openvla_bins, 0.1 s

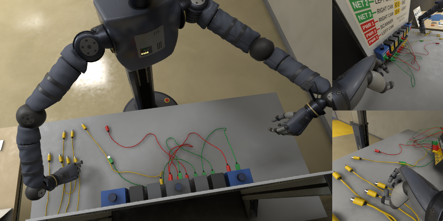R -463 273 1052, -17 1 99, 92 -36 16, 12, tips 17 28 106, 17 67 108, 6 44 74, -10 40 66, -21 39 60. L 438 57 867, -41 15 90, 49 -79 36, 16, tips 15 -25 125, 15 -69 125, 6 -43 74, -10 -40 66, -21 -39 60. Base. Camera 1108, 1 -41 -91

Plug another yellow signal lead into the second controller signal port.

129 127 131 128 128 128 34 128 128 128 128 128 128 128 128 128 128 128 128 128 128 128 128 128 128 128 128 128 42 128 128 128 128 128 128 128 128 128 128 128 128 128 128 128 128 128 128
